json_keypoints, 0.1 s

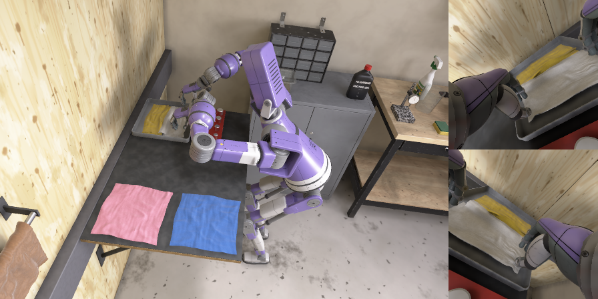R 527 -246 965, 9 0 -100, 100 -2 9, 22, tips 15 28 125, 21 66 126, 4 65 125, -13 66 122. L 531 -55 965, 9 0 -100, -100 2 -9, 23, tips 15 -28 125, 21 -65 126, 4 -65 125, -13 -66 121. Base. Camera 313 1155 1980, -1 -73 -69, -99 -7 9
{"right": {"points": [516.4, -246.2, 1084.9, 505.6, -245.7, 963.5, 547.9, -246.6, 967.1], "thumb": [15.1, 28.0, 124.6], "index": [21.0, 65.7, 125.6], "middle": [3.9, 65.1, 125.4], "ring": [-12.6, 66.1, 121.8]}, "left": {"points": [520.5, -54.5, 1084.1, 509.7, -54.3, 962.8, 552.0, -55.2, 966.4], "thumb": [15.1, -27.9, 124.6], "index": [20.7, -65.4, 125.6], "middle": [3.8, -65.4, 125.4], "ring": [-12.6, -66.0, 121.3]}, "base": [0.0, 0.0, 0.000]}

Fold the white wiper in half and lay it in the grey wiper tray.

{"right": {"points": [517.4, -246.2, 1087.0, 506.7, -245.8, 965.6, 548.8, -246.6, 969.2], "thumb": [14.5, 28.4, 123.9], "index": [20.8, 66.0, 125.8], "middle": [3.9, 65.3, 125.5], "ring": [-12.6, 66.4, 122.0]}, "left": {"points": [521.3, -54.1, 1087.1, 510.7, -53.9, 965.7, 552.6, -54.8, 969.3], "thumb": [15.1, -27.9, 124.2], "index": [21.0, -66.0, 125.4], "middle": [3.8, -64.9, 125.5], "ring": [-12.5, -66.1, 121.2]}, "base": [0.0, 0.1, 0.000]}
